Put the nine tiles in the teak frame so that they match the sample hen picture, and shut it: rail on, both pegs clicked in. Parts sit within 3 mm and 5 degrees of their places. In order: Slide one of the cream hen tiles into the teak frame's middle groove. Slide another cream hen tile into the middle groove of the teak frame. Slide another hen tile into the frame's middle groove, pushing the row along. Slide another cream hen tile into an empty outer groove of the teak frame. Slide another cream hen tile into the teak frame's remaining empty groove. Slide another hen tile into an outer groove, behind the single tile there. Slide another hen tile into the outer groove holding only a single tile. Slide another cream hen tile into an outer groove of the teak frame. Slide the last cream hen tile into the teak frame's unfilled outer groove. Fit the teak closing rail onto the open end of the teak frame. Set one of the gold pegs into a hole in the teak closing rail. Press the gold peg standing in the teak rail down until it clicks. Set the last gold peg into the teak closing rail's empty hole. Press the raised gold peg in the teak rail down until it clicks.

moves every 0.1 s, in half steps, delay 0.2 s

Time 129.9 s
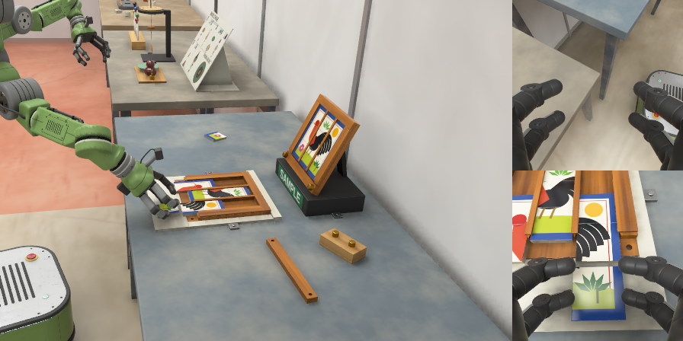C526 R459666542568571518526500403037t518473631i518526631m482531632r482469632e356615579 L358637764549571450429500430070t518543645i518457645m482457645r482542646e300595724

R530502507
R517500505
hold
hold
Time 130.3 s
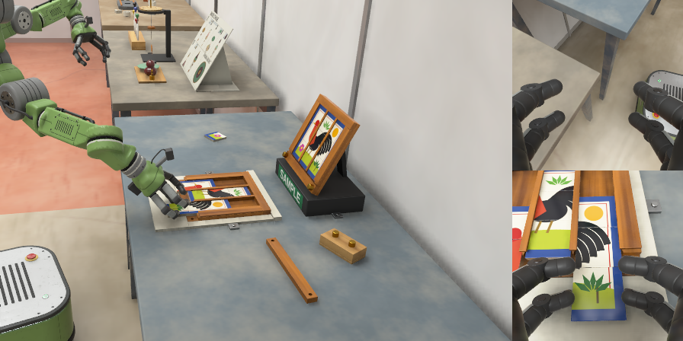C526 R465666543568571518526500403037t518473631i518526631m482531632r482469632e361615577 L358637764549571450429500430070t518543645i518457645m482457645r482542646e300595724

hold
R508500501
R517500503
R523500504
R523500506
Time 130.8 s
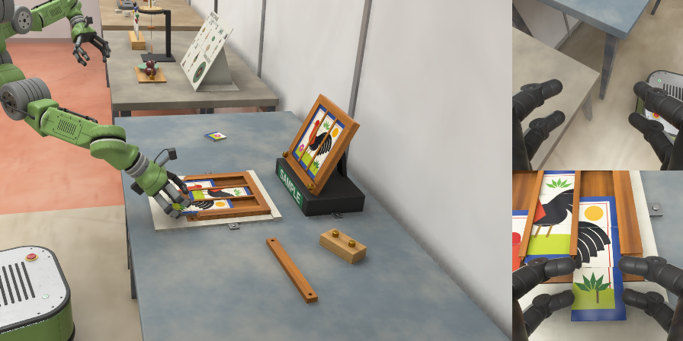C526 R466666544568571518526500403037t518473631i518526631m482531632r482469632e362614577 L358637764549571450429500430070t518543645i518457645m482457645r482542646e300595724

R525500506
R523500506
R515500505
hold
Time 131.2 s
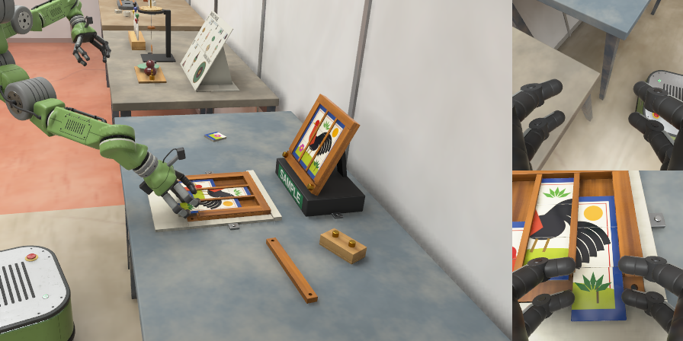C526 R472666545568571518526500403037t518473631i518526631m482531632r482469632e366614576 L358637764549571450429500430070t518543645i518457645m482457645r482542646e300595724

hold
R496498499t500495500i500506500m500472484r500527484
R494496499t500491505i500512507m500474495r500526495
R492494499t500488512i500512513m500474504r500526504
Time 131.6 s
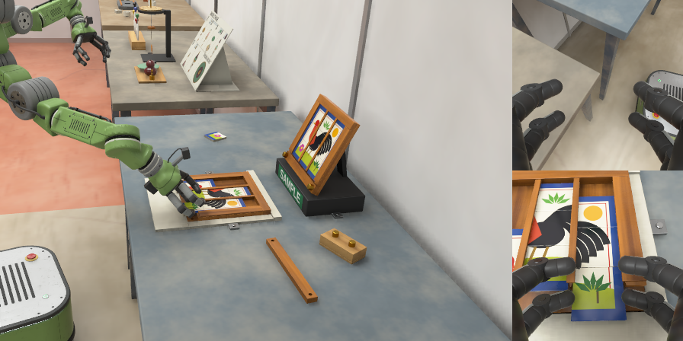C526 R474666545568571518526500403037t518473631i518526631m482531632r482469632e367613576 L358637764549571450429500430070t518543645i518457645m482457645r482542646e300595724

R491492497t500488513m500477506r500523506
R491496497i500506507m500481506r500519506
R494500499t500497503m500486504r500513504
R496502499t500498502m500489502r500510503
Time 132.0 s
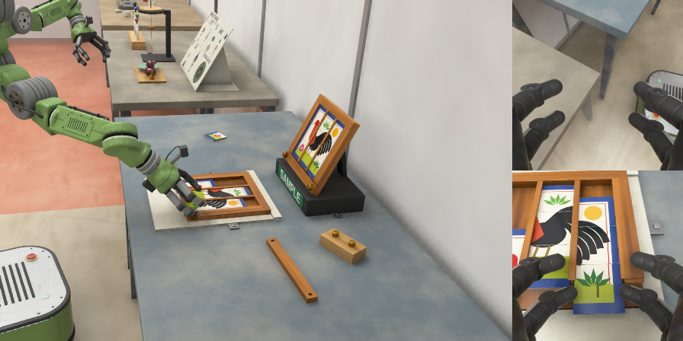C526 R473665545569571518526499403061t518462640i518539640m482530640r482471639e366613576 L358637764549571450429500430070t518543645i518457645m482457645r482542646e300595724

R496504499t500501499m500493500r500506501
R496504499t500500499m500496499r500503499
R496500499m500499498r500500499
R496480501m500502498r500496499
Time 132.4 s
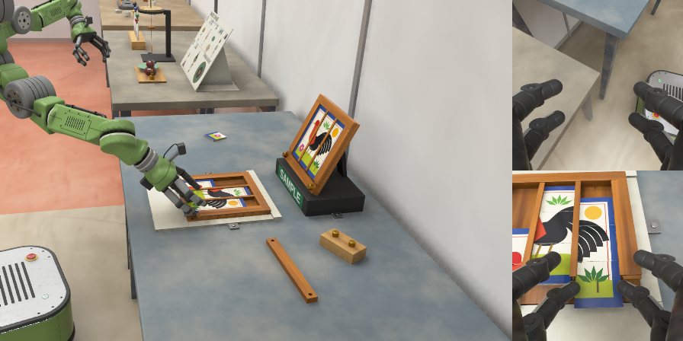C526 R472663545569571518526500403071t518457646i518543645m482528648r482473648e365613576 L358637764549571449429500430070t518543645i518457645m482457645r482542646e300595724

R498456511m500505498r500493499
R502440548500496498500m500509499r500489499
R505442588500494500500m500512499r500489498
R508454614502492500500m500510500r500491499
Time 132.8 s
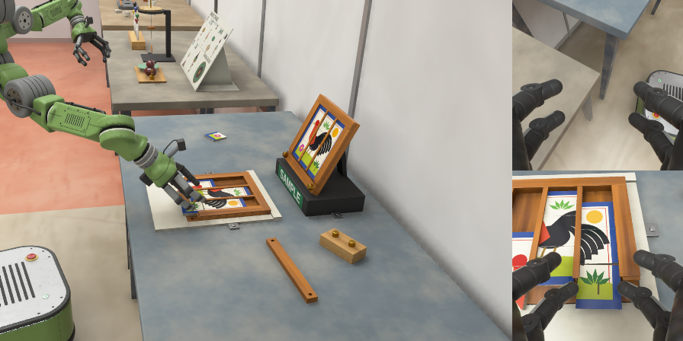C526 R472659546569571518525500403070t518457645i518543645m482530646r482470647e364612577 L358637764549571450429500430070t518543645i518457645m482457645r482542646e300595724

R507468625502490498500
R508480629502488498500m500503500
R508484629502488498500
R508488629502488498500
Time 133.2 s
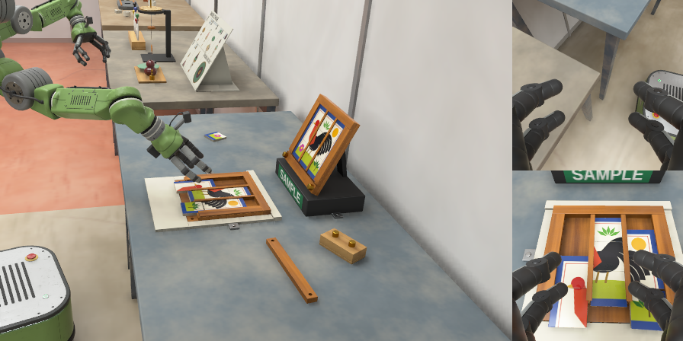C526 R473650568568570521531499405070t518457645i518543645m482542646r482458645e360610586 L358637764549571450429500430070t518543645i518457645m482457645r482542646e300595724

R508492629502488498500e497514529 Le500498502
R508494629502488498500
R508498629502488500500
R510498628504488497500
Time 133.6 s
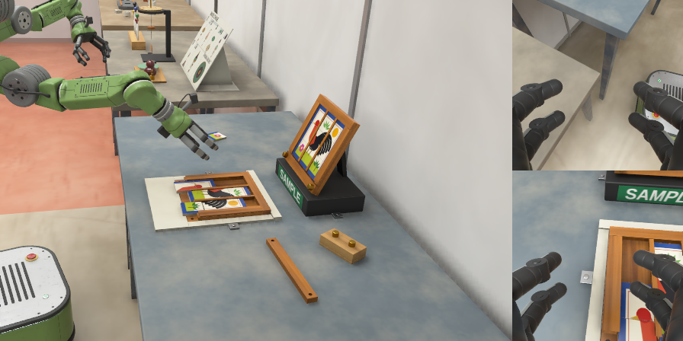C526 R475647596567569527538499408070t518457645i518543645m482543646r482458645e358611593 L358637764549571450429500430070t518543645i518457645m482457645r482542646e300595723

R508502629504488497500
R506504629502488498500
R508506629502488498500
R508510627504486497500
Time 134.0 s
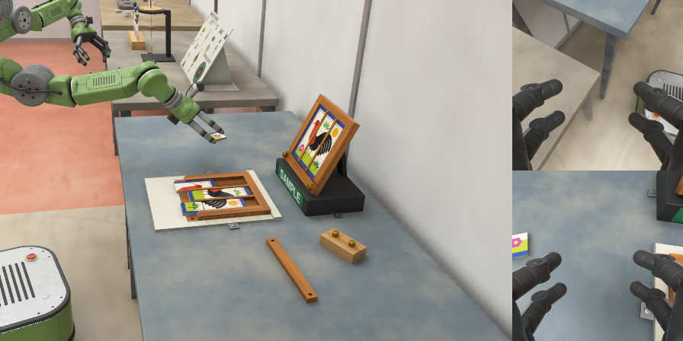C526 R477647625565568533546500411070t518457645i518543645m482543646r482458645e360612599 L358637764549571450429500430070t518543645i518457645m482457645r482542646e300595723

R507514625504486497500
R507520621502484498500
R507526610502484498500
R506532580502486498500
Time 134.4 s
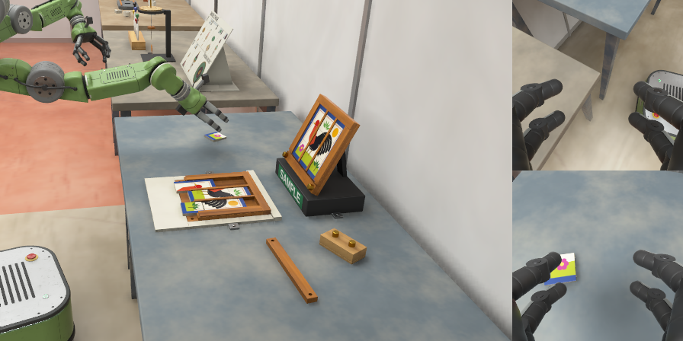C526 R479650653563567540554500416070t518457645i518543645m482543646r482458645e366612606 L358637764549571450429500430070t518543645i518457645m482457645r482542646e300595723

R502532548504488497500
R499520518
R498506502502496500500
hold
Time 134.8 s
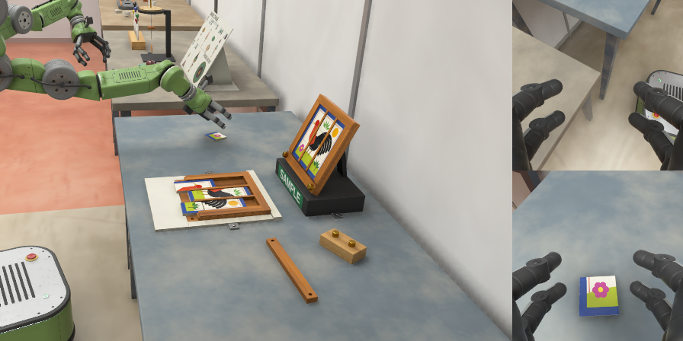C526 R481656672559566547562500422070t518457645i518543645m482543646r482458645e372612613 L358637764549571450429500430070t518543645i518457645m482457645r482542646e300595723

R499500496500500500500
hold
hold
hold
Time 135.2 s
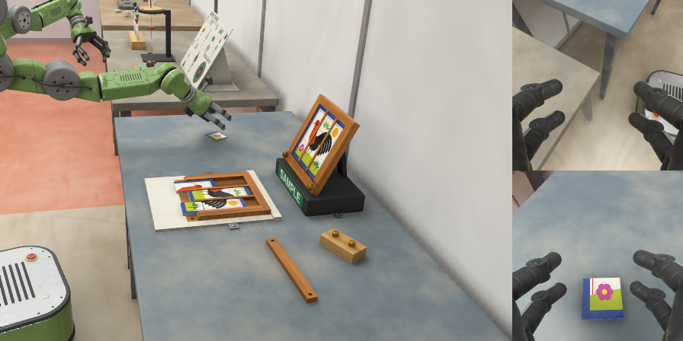C526 R481657672558566548563500423070t518457645i518543645m482543646r482458645e372612613 L358637764549571450429500430070t518543645i518457645m482457645r482542646e300595723

hold
R499496496
R499496494
hold
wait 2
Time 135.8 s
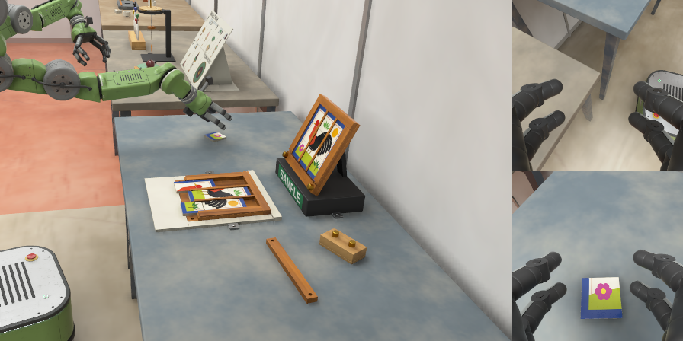C526 R481657672558566548563500423070t518457645i518543645m482543646r482458645e372612613 L358637764549571449429500430070t518543645i518457645m482457645r482542646e300595723

R499514496e504492501
R499530496
R499536494
R499536494
R499530496500502500500
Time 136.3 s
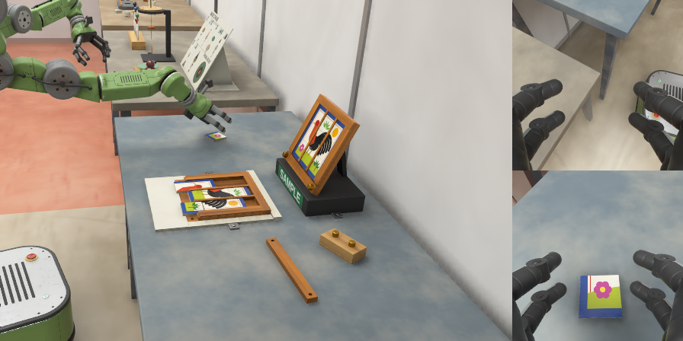C526 R481660672558566548563500423070t518457645i518543645m482543646r482458645e373611613 L358637764549571450429500430070t518543645i518457645m482457645r482542646e300594723

R500522498
R500516498
R498512498
R498512498
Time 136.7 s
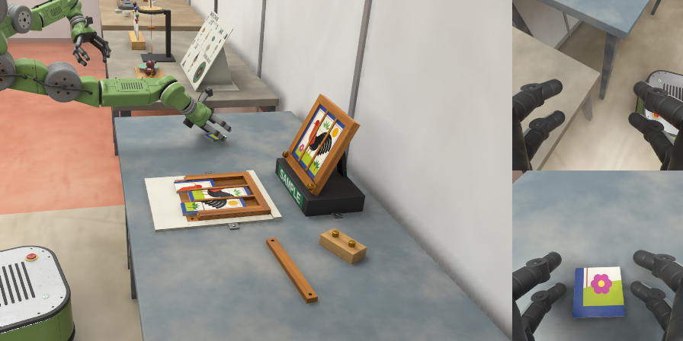C526 R481667671559566547563500422070t518457645i518543645m482543646r482458645e373613613 L358637764549571450429500430070t518543645i518457645m482457645r482542646e300595723

hold
hold
Rt500503496i500497496m500498496r500502496
Rt500507492i500491489m500492489r500508489
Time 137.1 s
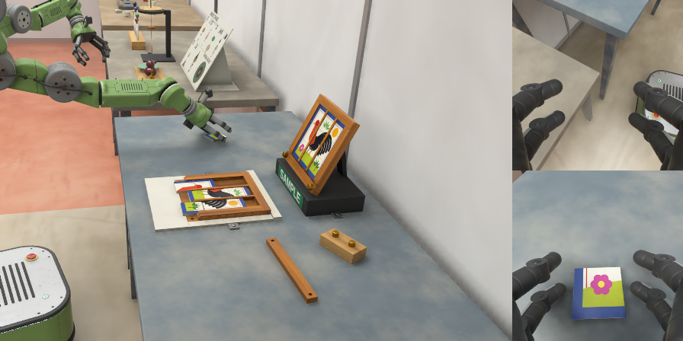C526 R481667671559565548563500422070t518457645i518543645m482543645r482457645e374614613 L357637764550571450429500430070t518543645i518457645m482457645r482542646e300595723

Rt500512487i500488487m500488486r500512486
R495506497t500510490i500489490m500488490r500512490
Rt500507494i500497495m500498497r500502497
Ri500498498m500502502r500498502
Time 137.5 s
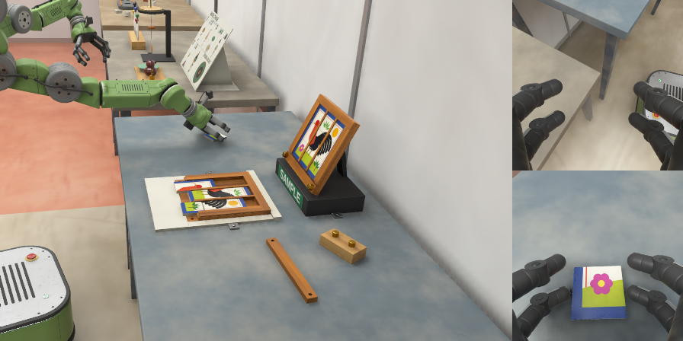C526 R481669671559566547563500422052t518465637i518534635m482535635r482466635e374614613 L358637764549571449429500430070t518543645i518457645m482457645r482542646e300595724

Rt500503499i500498500
Rt500497505i500496499m500495498r500505498
Rt500498505i500490498m500487494r500513494
Rt500506496i500482494m500478491r500522491
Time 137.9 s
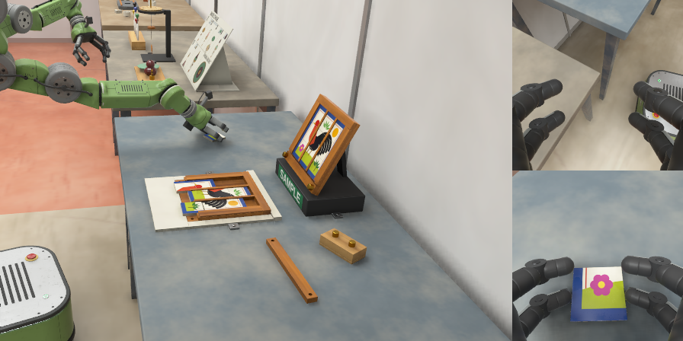C526 R481669671559566547563500422040t518472631i518529630m482535634r482465634e373614613 L358637764549571450429500430070t518543645i518457645m482457645r482542646e300595723

Rt500508493i500484495
Rt500506494i500490497
R498498498t500501498i500497500r500518493
R500482498t500496502i500516505m500495499r500505499
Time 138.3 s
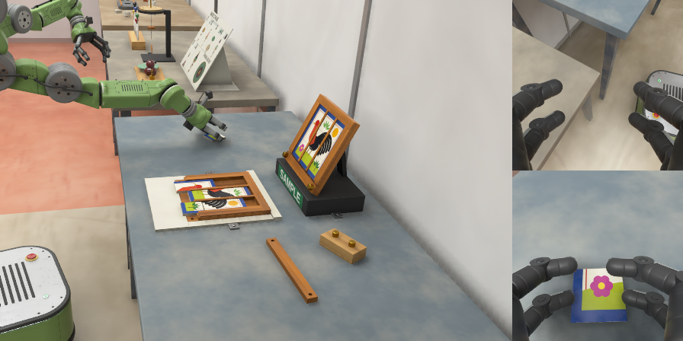C526 R481668671559566547563500422020t518476630i518513626m482531631r482469631e373614613 L358637764549571449429500430070t518543645i518457645m482457645r482542646e300595723

R499460494m500494499r500506499
R494436475t500497502m500493498
R483424450500504500500m500492498r500507498
R473432417500508500500i500502501m500491498r500508498
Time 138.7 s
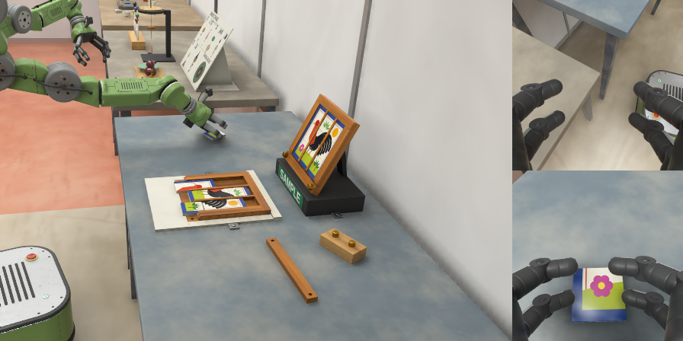C526 R481665671559566547563500422030t518475630i518521629m482531632r482469632e373613613 L358637764549571449429500430070t518543645i518457645m482457645r482542646e300595723

R467452390500510500500m500491497r500509497
R466468376502512500500m500490497r500510497
R469478371500512500500m500489496r500511496
R479486370500512500500r500512496
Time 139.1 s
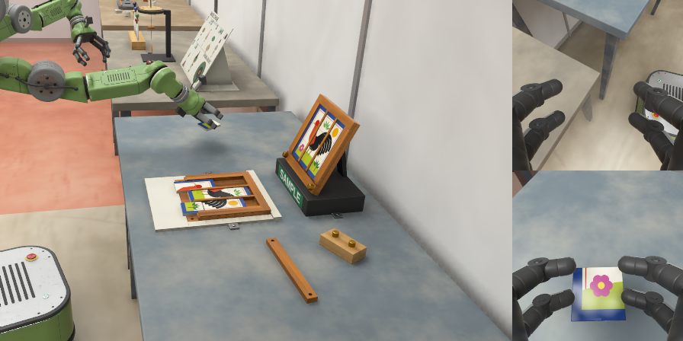C526 R476651655561566544559500419036t518474630i518526631m482531632r482469632e363611605 L358637764549571449429500430070t518543645i518457645m482457645r482542646e300595723

R489492368500514500500m500488495r500513495
R499498364500514502500m500487495r500514495
R503502364498514502500m500486495
R499504364498514500500m500485494r500515494
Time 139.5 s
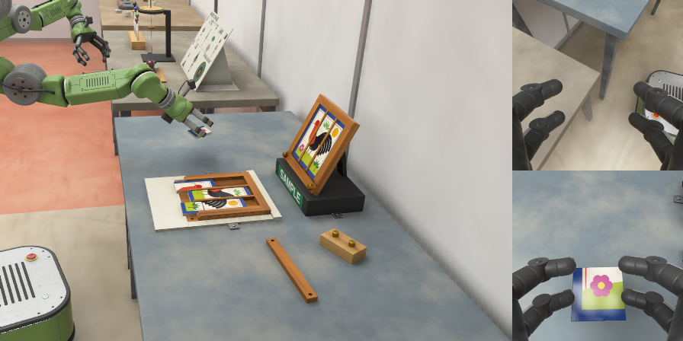C526 R471648627565565539551500414037t518474630i518526631m482531632r482469632e353612598 L358637764549571449429500430070t518543645i518457645m482457645r482542646e300595724

R493508365500514500500r500516494
R481514369500514500500m500484493r500517493
R466520376498514500500m500483493r500518493
R440528391498516500500m500483492r500519492
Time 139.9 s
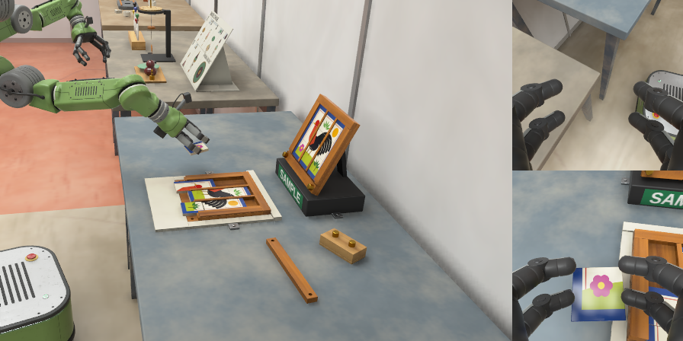C526 R471649598568565533543501410037t518474630i518526631m482531632r482469632e353612593 L358637764549571449429500430070t518543645i518457645m482457645r482542646e300595724

R419538410500516500500m500482492
R419550441500516500500m500481491r500520491
R433558467500514500500r500521491
R463552486498510500500m500480490r500522490
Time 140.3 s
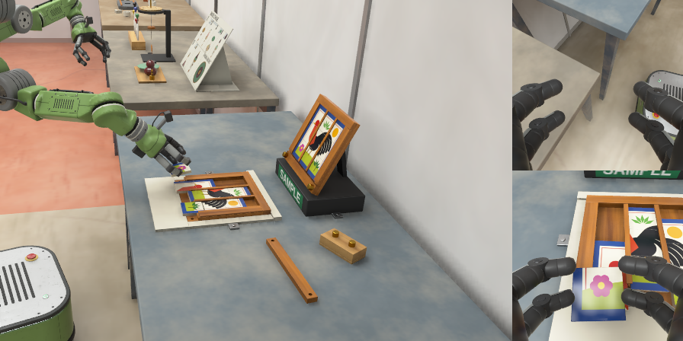C526 R460655575571566525533500406037t518474630i518526631m482531632r482469632e345614592 L358637764549571450429500430070t518543645i518457645m482457645r482542646e300595724

R493538497m500479490
R517520505r500523489
R530506507m500478489r500524489
R534502508m500477489r500524488
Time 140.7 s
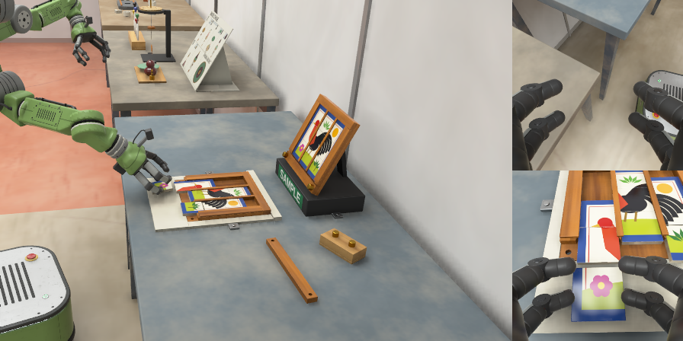C526 R451665570573566520526500403037t518474630i518526631m482531632r482469632e338617595 L358637764549571449429500430070t518543645i518457645m482457645r482542646e300595724

R532502509m500476488r500525488
R519502507r500526487
Rm500475488
Rm500475487r500527486
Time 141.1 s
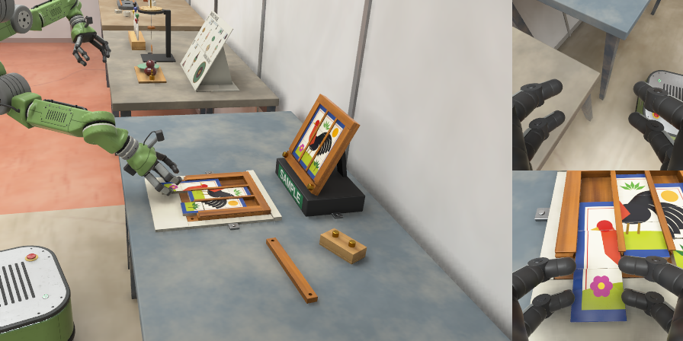C526 R458666572573566519526500403037t518474630i518526631m482531632r482469632e343618593 L358637764549571450429500430070t518543645i518457645m482457645r482542646e300595724

Rm500474487r500528486
Rm500473486r500528485
R499502496r500529485
R501502496m500472485r500529484
R508502499r500530484
R514502502m500471484r500531483
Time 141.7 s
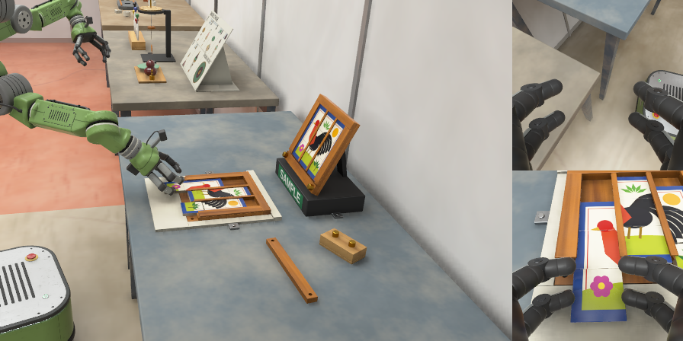C526 R459666573573566519526500403037t518474630i518526631m482531632r482469632e344618592 L358637764549571450429500430070t518543645i518457645m482457645r482542646e300595724

R521502502m500470484
R523502504m500470483
R523502506m500469483r500532482
R523502504
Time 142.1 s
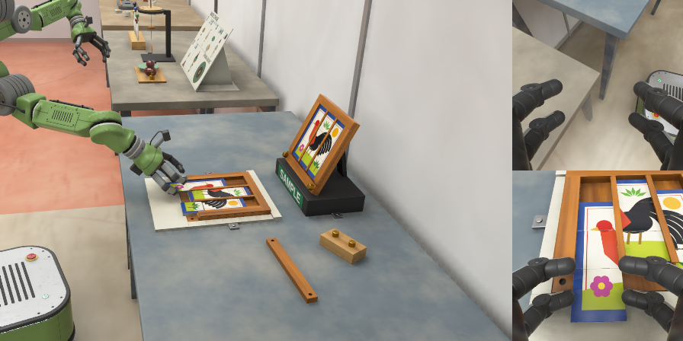C526 R461666573573566519526500403037t518474630i518526631m482531632r482469632e346618592 L358637764549571450429500430070t518543645i518457645m482457645r482542646e300595724

R514502502m500468482
hold
hold
R498500498t500494501i500506500m500473485r500528485
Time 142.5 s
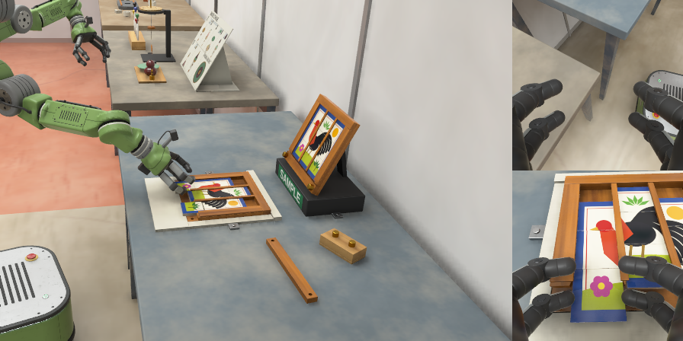C526 R466666574573566519526500403037t518474630i518526631m482531631r482469632e350617591 L358637764549571449429500430070t518543645i518457645m482457645r482542646e300595724

R496498499t500491505i500511507m500474495r500526495
R493496497t500488512i500512513m500474504r500526504
R491494495t500489513m500477507r500523507
R491498497i500506507m500482506r500519506
R493502497m500487504r500514504
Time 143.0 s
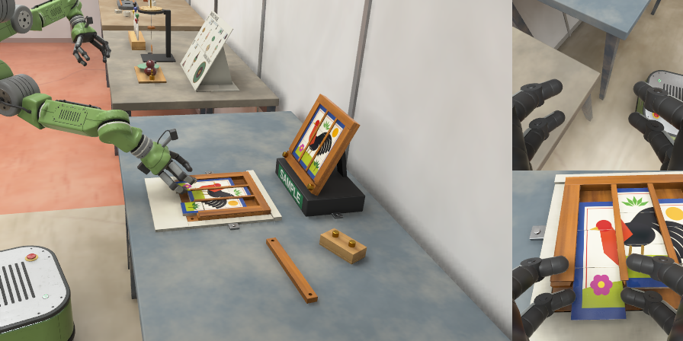C526 R466665574573566519526500403056t518464637i518537638m482530637r482469637e349617591 L358637764549571450429500430070t518543645i518457645m482457645r482542646e300595724

R495504497t500497501m500490502r500511502
R496504499t500500499m500494501r500507501
Rt500500499m500498499r500504499
R498502498m500501499r500501499
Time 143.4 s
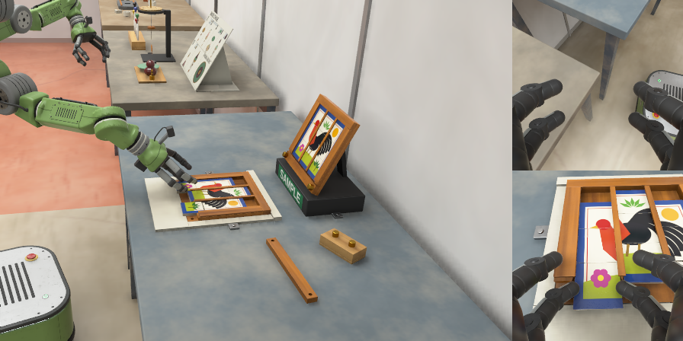C526 R464663573573566519526500403070t518457646i518543645m482527647r482472647e348617591 L357637764550571449429500430070t518543645i518457645m482457645r482542646e300595724

R495486497m500503498r500498498
R495464497m500506498r500494498
R500438498m500511499r500489499
R500426500m500512499r500488499
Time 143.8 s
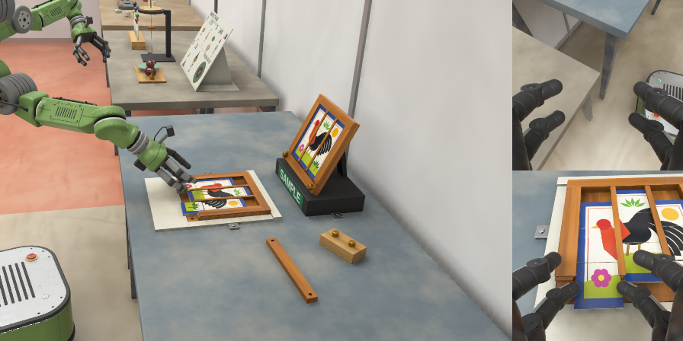C526 R464663574573566519526500403069t518457645i518543645m482528647r482472647e347616591 L358637764549571450429500430070t518543645i518457645m482457645r482542646e300595724

R498434500r500490499
R498450498
R500474498m500503500r500497500
hold
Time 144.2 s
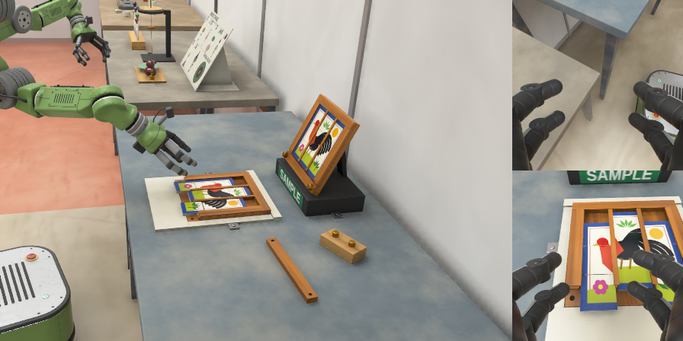C526 R463649573573566519526499403070t518457645i518543645m482540645r482460645e347612592 L358637764549571450429500430070t518543645i518457645m482457645r482542646e300595724

Rm500501500
hold
hold
hold
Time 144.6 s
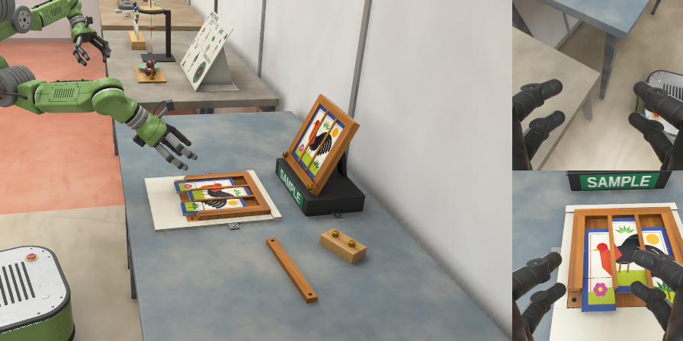C526 R464646573573566519526500403069t518457645i518543645m482543645r482457645e347611591 L358637764549571450429500430070t518543645i518457645m482457645r482542646e300595724

hold
R498500500
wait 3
B500498500
B500494500
B499488500
B498482500
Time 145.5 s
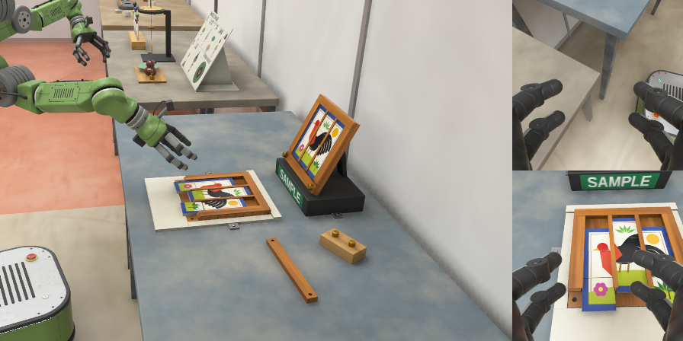C526 R464646573573566519526500403069t518457645i518543645m482543645r482457645e347611591 L358637764549571449429500430070t518543645i518457645m482457645r482542646e300595723

B498475501
B498469501
B497464501
B497459500
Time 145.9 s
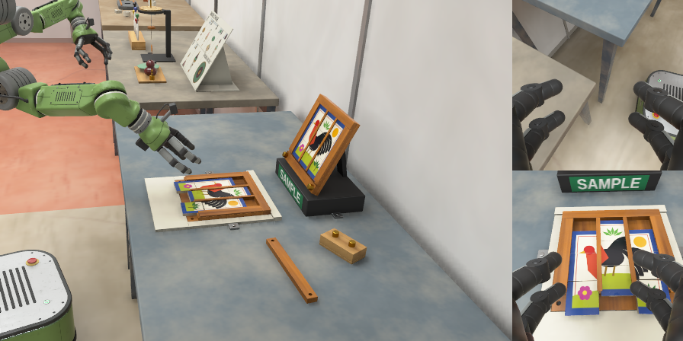C526 R467645566573566519526499403069t518457645i518543645m482543645r482457645e350611585 L361637756550571449429500430070t518543645i518457645m482457645r482542646e303595717

B497453500
B496448501
B495444501
B495441501
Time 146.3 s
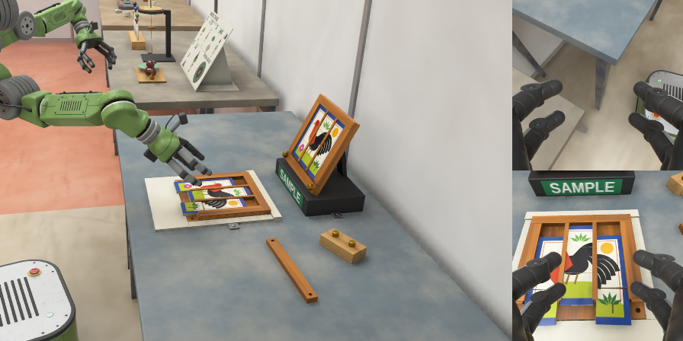C526 R475645549573566519526499403069t518457645i518543645m482543645r482457645e358611569 L369637740550571449429500430070t518543645i518457645m482457645r482542646e311595701

B496438501
B495435501
B495433501
B495431501
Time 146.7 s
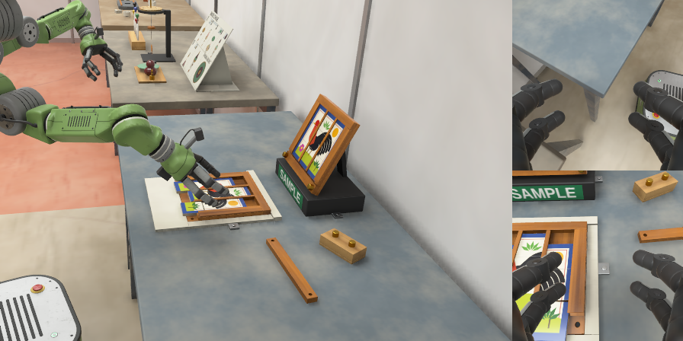C526 R487646526573566520526500404069t518457645i518543645m482543645r482457645e369611546 L380637716550571450429500429070t518543645i518457645m482457645r482542646e321595678

B495430501
B495429501
B495430502
B495430502
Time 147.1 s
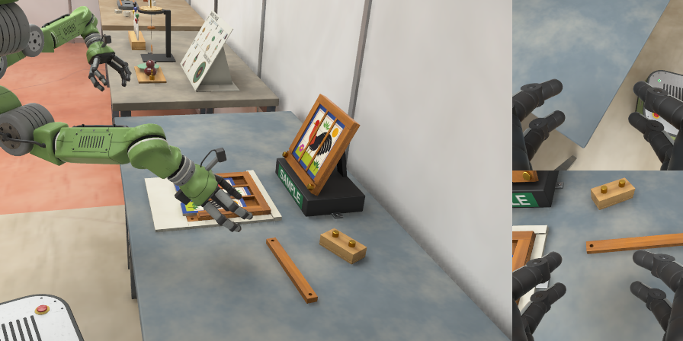C526 R500646499573566520527500404069t518457645i518543645m482543645r482457645e382611520 L393637689550571450429500429070t518543645i518457645m482457645r482542646e334595651

B495432501
B495434501
B495437501
B495439501
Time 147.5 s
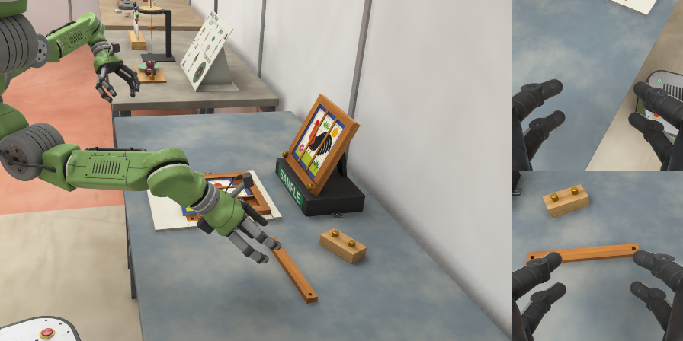C526 R512646476573566520527500404069t518457645i518543645m482543645r482457645e396611493 L404637666550571450430500429070t518543645i518457645m482457645r482542646e347595624

B495443501
B496447501
B497451500
R496496503 B497456500
